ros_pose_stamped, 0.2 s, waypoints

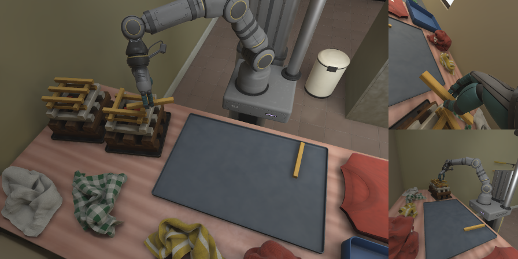R 454 -272 232, 0 0 -100, 89 45 0, 11, tips 12 27 104, 18 50 105, 4 51 105. Base. Camera 904 56 790, -56 -23 -80, -34 94 -3
pose: {position: {x: 0.4544, y: -0.2722, z: 0.2323}, orientation: {x: -0.526, y: -0.851, z: -0.002, w: 0.001}}
gripper: {position: 0.0110}
thumb: {thumb_x: 0.0125, thumb_y: 0.0268, thumb_z: 0.1041}
index: {index_x: 0.0178, index_y: 0.0498, index_z: 0.1053}
middle: {middle_x: 0.0039, middle_y: 0.0510, middle_z: 0.1051}
base: {forward: 0.0000, left: 0.0000, turn_left: 0.000}

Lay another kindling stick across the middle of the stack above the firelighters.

pose: {position: {x: 0.4402, y: -0.3396, z: 0.2333}, orientation: {x: -0.594, y: -0.804, z: 0.000, w: 0.000}}
gripper: {position: 0.0000}
thumb: {thumb_x: 0.0146, thumb_y: 0.0434, thumb_z: 0.0982}
index: {index_x: 0.0170, index_y: 0.0384, index_z: 0.1012}
middle: {middle_x: 0.0033, middle_y: 0.0455, middle_z: 0.1029}
base: {forward: -0.0001, left: -0.0001, turn_left: 0.000}
